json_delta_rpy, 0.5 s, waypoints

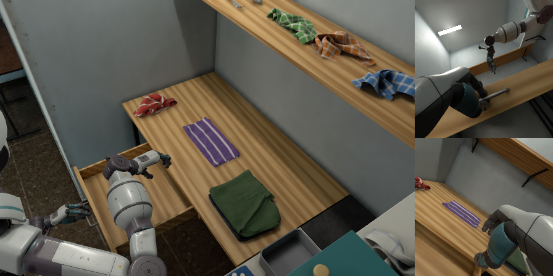R 679 -42 1025, 35 4 -94, 93 11 35, 61, tips 21 17 153, 30 99 154, 6 99 155. L 343 110 737, 91 -26 -33, -33 1 -94, 0, tips 23 -53 151, 33 -66 154, 6 -60 151. Base. Camera 325 -966 2212, 39 59 -71, 84 -53 2

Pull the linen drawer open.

{"right": {"position": {"x": -1.6, "y": 0.3, "z": 1.0}, "rotation": {"roll": 0.0, "pitch": -0.1, "yaw": 0.0}, "thumb": {"thumb_x": 0.1, "thumb_y": -0.3, "thumb_z": 0.0}, "index": {"index_x": -0.1, "index_y": -0.7, "index_z": 0.0}, "middle": {"middle_x": 0.0, "middle_y": -0.4, "middle_z": 0.0}}, "left": {"position": {"x": -0.2, "y": -0.1, "z": 0.6}, "thumb": {"thumb_x": 1.8, "thumb_y": -23.2, "thumb_z": -10.6}, "index": {"index_x": -3.1, "index_y": 16.9, "index_z": -7.6}, "middle": {"middle_x": 0.2, "middle_y": 2.3, "middle_z": -1.3}}, "base": {"forward": -0.2, "left": 0.1, "turn_left": 0.0}}
